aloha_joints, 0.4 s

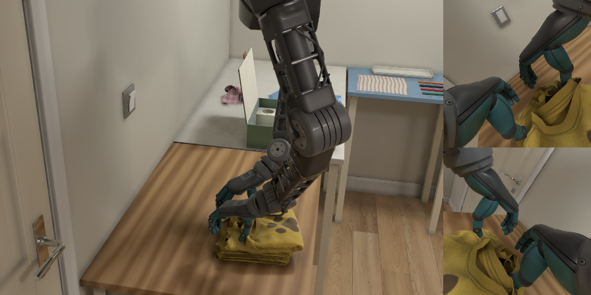R joints -25 16 -62 68 82 41 -61, 77 -23 82, 19 10 -98, 92 33 21, 56, tips 15 11 124, 21 82 125, 4 82 125, -13 83 122. L joints -25 23 -60 73 80 35 -59, 90 67 81, 18 -11 -98, -90 39 -21, 56, tips 15 -12 124, 21 -83 125, 4 -83 125, -13 -83 122. Torso joints 744. Base. Camera 74 1349 965, 3 -90 -44, -100 -4 2
[-0.445, 0.400, -1.045, 1.266, 1.398, 0.613, -1.032, 0.58, 0.015, -0.012, 0.124, 0.021, -0.083, 0.125, 0.004, -0.083, 0.125, -0.013, -0.083, 0.122, -0.442, 0.282, -1.083, 1.185, 1.429, 0.709, -1.065, 0.58, 0.015, 0.011, 0.124, 0.021, 0.082, 0.125, 0.004, 0.082, 0.125, -0.013, 0.083, 0.122, 0.744, 0.000, 0.000, 0.000]

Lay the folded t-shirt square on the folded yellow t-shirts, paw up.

[-0.393, 0.395, -1.098, 1.208, 1.286, 0.698, -0.899, 0.69, 0.015, -0.007, 0.124, 0.021, -0.088, 0.125, 0.004, -0.088, 0.125, -0.013, -0.088, 0.122, -0.402, 0.277, -1.122, 1.135, 1.336, 0.781, -0.964, 0.69, 0.015, 0.006, 0.124, 0.021, 0.087, 0.125, 0.004, 0.087, 0.125, -0.013, 0.088, 0.122, 0.744, 0.000, 0.000, 0.000]
